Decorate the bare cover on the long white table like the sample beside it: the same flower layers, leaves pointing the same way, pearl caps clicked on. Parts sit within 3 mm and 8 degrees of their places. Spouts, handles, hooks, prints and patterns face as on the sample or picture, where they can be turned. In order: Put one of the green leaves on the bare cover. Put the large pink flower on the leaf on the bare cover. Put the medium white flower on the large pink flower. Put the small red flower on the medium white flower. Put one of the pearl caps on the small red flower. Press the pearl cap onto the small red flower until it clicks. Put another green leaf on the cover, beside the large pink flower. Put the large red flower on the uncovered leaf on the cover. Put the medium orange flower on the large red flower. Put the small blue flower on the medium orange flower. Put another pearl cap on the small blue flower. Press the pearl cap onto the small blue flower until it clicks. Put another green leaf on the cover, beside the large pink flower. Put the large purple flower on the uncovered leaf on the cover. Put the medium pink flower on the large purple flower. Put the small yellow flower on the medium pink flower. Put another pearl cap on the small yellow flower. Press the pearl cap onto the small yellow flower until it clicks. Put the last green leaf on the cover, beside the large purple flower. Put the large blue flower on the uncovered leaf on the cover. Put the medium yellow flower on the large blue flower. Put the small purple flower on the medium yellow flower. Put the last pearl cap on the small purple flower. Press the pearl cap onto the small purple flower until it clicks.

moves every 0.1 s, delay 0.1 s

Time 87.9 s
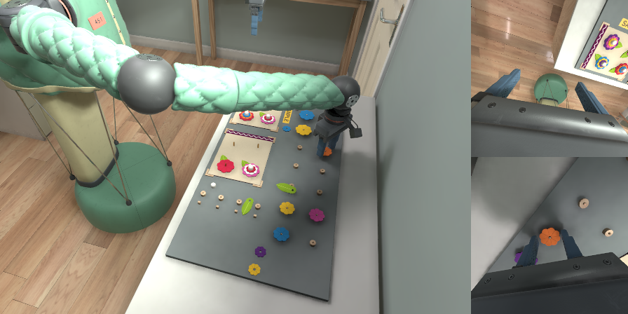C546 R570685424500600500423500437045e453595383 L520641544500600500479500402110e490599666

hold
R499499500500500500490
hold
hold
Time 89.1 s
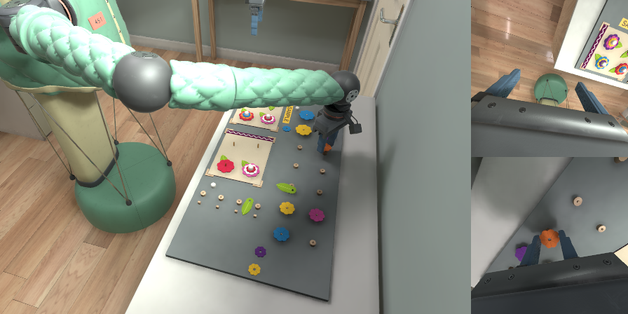C546 R567679424500600500422500438036e450592380 L520641544500600500479500402110e490599666

R459493495500503500500e479493480
R452496494500503500500
R447498493500503500500
R446499494500503501500
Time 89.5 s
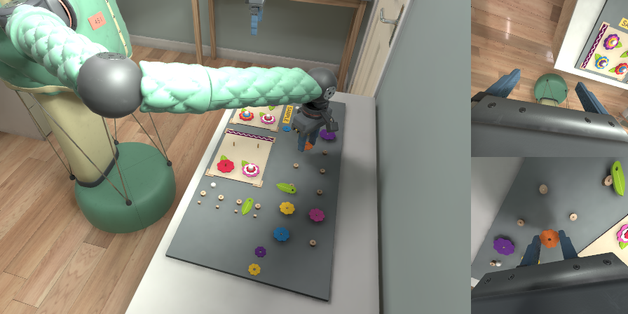C546 R549677421501600500419501441036e437588369 L520641544500600500479500402110e490599666

R446499494500503501500
R446500494500502501500e467500477
R445499493500502500500e466500478
R446499494501503500500e466500480
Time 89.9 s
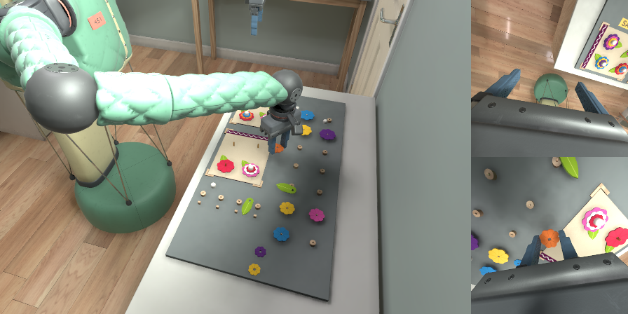C546 R526677418501600499417500444036e420586357 L520641544500600500479500402110e490599666

R447499494501503501500
R446499494500503501500
R450499495500503501500
R454500495500503501500
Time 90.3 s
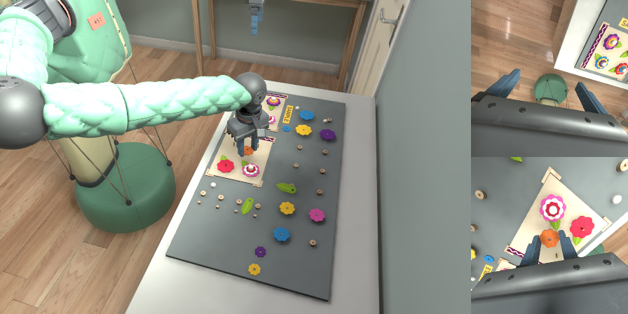C546 R507677416501600500415501447036e406587350 L520641544500600500479500402110e490600666

R464501496500503501500
R476501498e489502496
R488501500500502500500
R495500501
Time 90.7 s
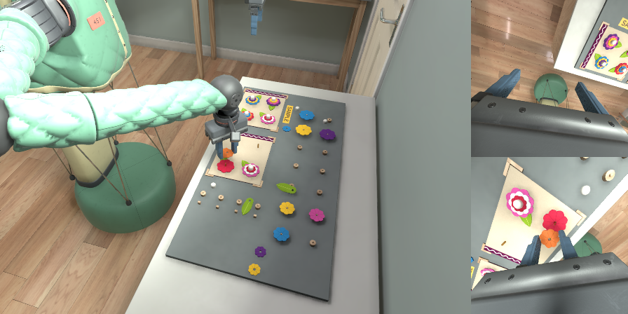C546 R493679414501600500413500451036e393589344 L520641544500600500479500402110e490600665

hold
hold
hold
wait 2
R500498502
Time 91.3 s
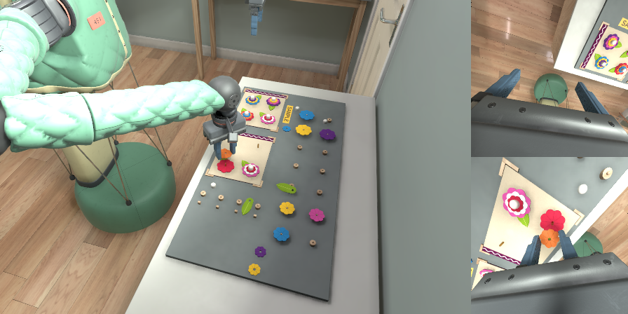C546 R493679414500600500413500451036e392589344 L520641543500600500479500402110e490600665

hold
R500498502
hold
hold
hold
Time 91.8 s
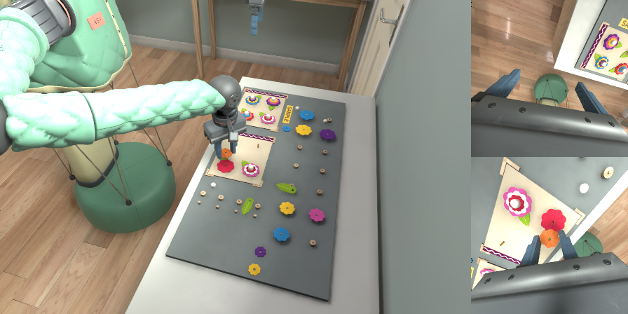C546 R493679415500600500413500451036e393589344 L520641543500600500479500402110e490600665

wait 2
R499499497
R499500493
R499501490
R499502489
R499503491
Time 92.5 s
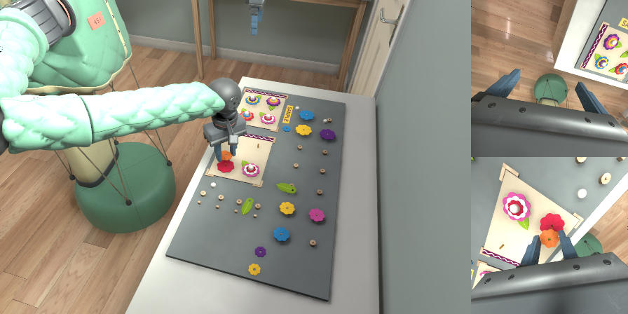C546 R493679412500600500413500451036e391590344 L520641543500600500479500402110e490600665

R499504494
R499505497
R499506499
R499504501
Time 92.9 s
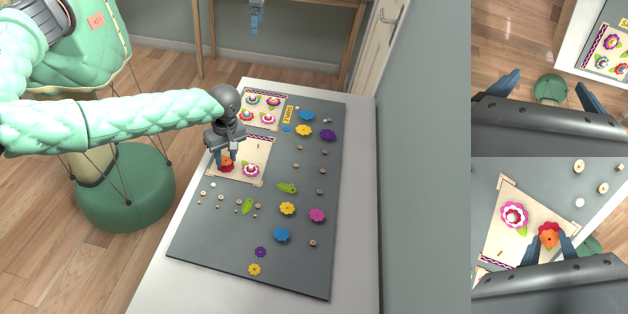C546 R493682409501600500413500451036e390591343 L520641544500600500479500402110e490600665

R499502501
R499501501
R499501501
hold
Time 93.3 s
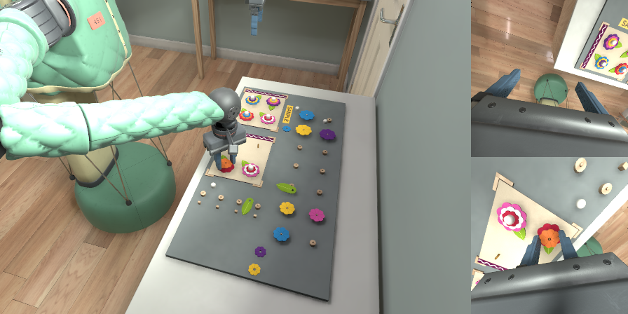C546 R493684409500600500413500451036e390592343 L520641543500600500479500402110e490600665

R500500501500500500508
hold
R499499501
hold
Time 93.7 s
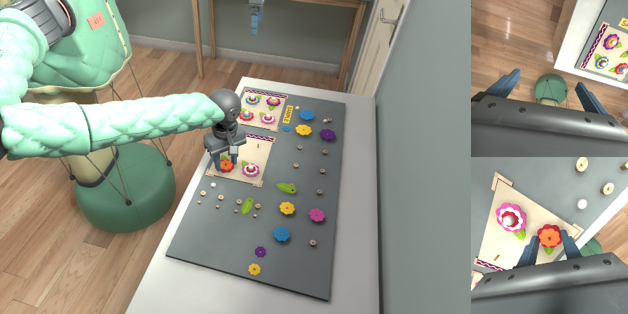C546 R493684409500600500413500451044e390592343 L520641543500600500479500402110e490600665

hold
hold
R499495501
R499491501
R500486502
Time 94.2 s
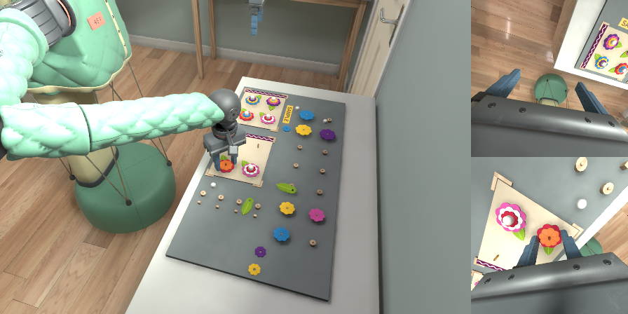C546 R493684409500600500413500451044e390592343 L520641543500600500479500402110e490600665

R501484503500499501500e508493503
R506486506500498501500e514491505
R512489512499496500490
R522494521499494500500
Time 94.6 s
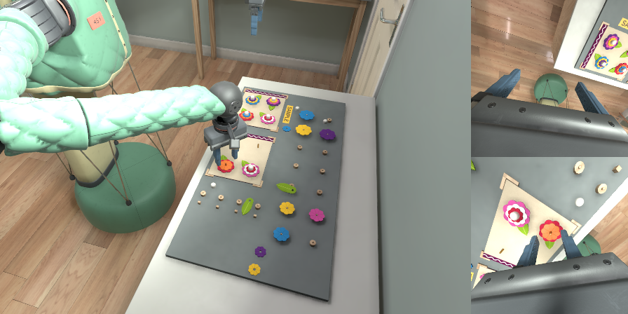C546 R495678410500600500414500450044e393589344 L520641544500600500479500402110e490600666

R531496529500493500500
R536498533500493500500
R537499534500493500500e552495525
R538498536500493499500e554495529
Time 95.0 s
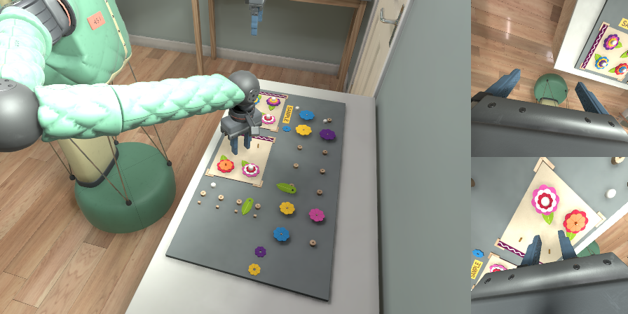C546 R506678420499600500418499442034e407587350 L520641544500600500479500402110e490600665

R539498536500494499500e552498530
R539498536500494499500e551501532
R539499535500493500500e549504533
R540497535500493499500e548505535
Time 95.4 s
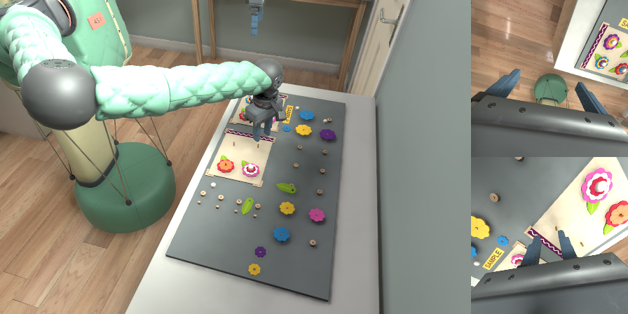C546 R523678435500600500424500435034e426585361 L520641544500600500479500402110e490600665

R538498534500493499500e544505535
R532501530500493499500e539507533
R526502525500493500500
R516503515500493500500
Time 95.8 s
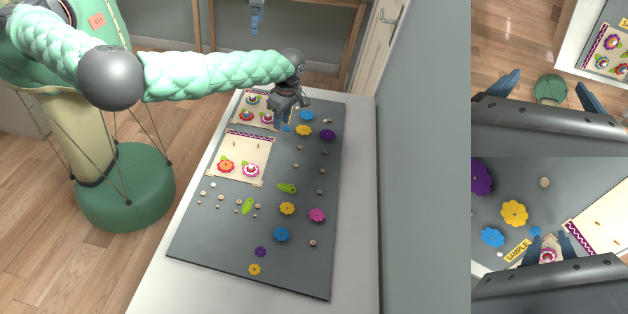C546 R540678450500600500432499426034e445586377 L520641544500600500479500402110e490600665

R508505507500494499500
R502505501500496499500
R499504500500497499500
hold
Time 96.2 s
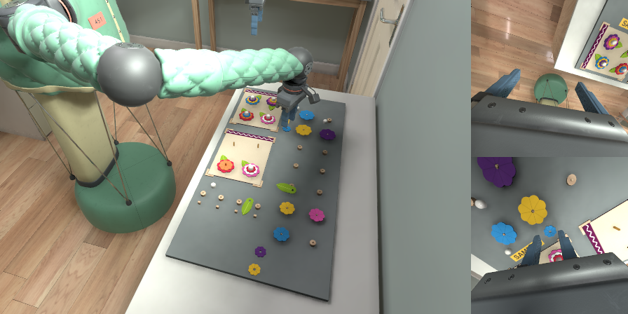C546 R544681453500600499438499421034e448587379 L520641544500600500479500402110e490600666

hold
hold
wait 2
R499499498
R498499498
